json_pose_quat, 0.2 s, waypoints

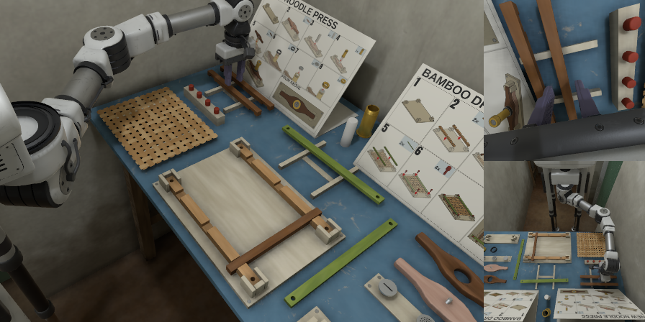R 850 242 69, 0 1 -100, -100 -1 0, 34. Base. Camera 217 -552 739, 47 53 -71, 79 -61 7
{"arm": {"position": [0.850, 0.242, 0.069], "rotation": [0.001, -0.710, 0.705, 0.003], "gripper": 0.034}, "base": [0.000, 0.000, 0.000]}

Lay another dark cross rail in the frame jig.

{"arm": {"position": [0.851, 0.242, 0.063]}}
